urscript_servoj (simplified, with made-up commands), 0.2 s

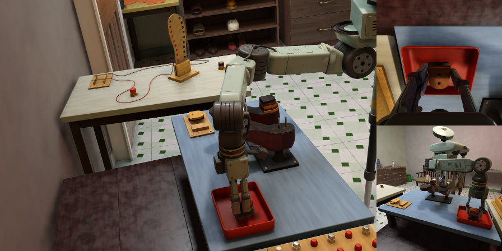R joints -21 101 -93 69 -78 91 -110, 583 517 54, 0 0 -100, 32 -95 0, 50. Torso joints 517. Base. Camera 474 1364 757, 21 -85 -48, -98 -16 -13
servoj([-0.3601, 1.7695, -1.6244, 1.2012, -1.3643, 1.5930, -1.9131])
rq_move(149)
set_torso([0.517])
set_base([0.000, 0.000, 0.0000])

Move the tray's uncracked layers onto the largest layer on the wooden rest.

servoj([-0.3187, 1.8213, -1.5853, 1.2167, -1.3283, 1.6443, -1.9287])
rq_move(169)
set_base([0.000, 0.000, -0.0001])
